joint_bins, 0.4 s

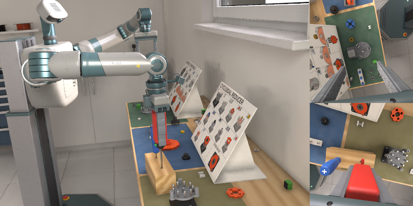R joints 117 63 -120 81 103 -85 -3, 615 -554 177, 0 0 -100, 30 -96 0, 42. L joints 110 58 -82 116 111 -107 -20, 486 319 313, 0 0 -100, -99 -13 0, 83. Torso joints 636. Base. Camera 716 -1596 606, -10 96 -28, 99 9 -6

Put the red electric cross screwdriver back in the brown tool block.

122 128 120 130 128 142 128 40 128 128 128 128 128 128 128 166 127 128 128 128
